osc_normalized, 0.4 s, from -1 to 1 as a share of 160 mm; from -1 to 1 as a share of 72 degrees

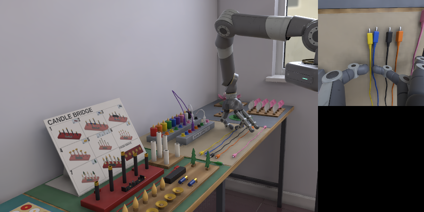R 222 -495 11, -9 8 -99, -69 72 12, 8, tips 0 -18 158, 30 119 162, 0 14 160, -30 118 163. Base. Camera 798 1182 570, -9 -97 -23, -99 10 -4

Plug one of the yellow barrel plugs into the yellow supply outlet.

[0.001, -0.007, 0.006, 0.000, 0.000, 0.000, 0.74, 0.000, 0.000, 0.000, 0.000, 0.009, -0.008, 0.000, 0.000, 0.000, 0.000, 0.007, -0.006, 0.000, 0.000, 0.000]
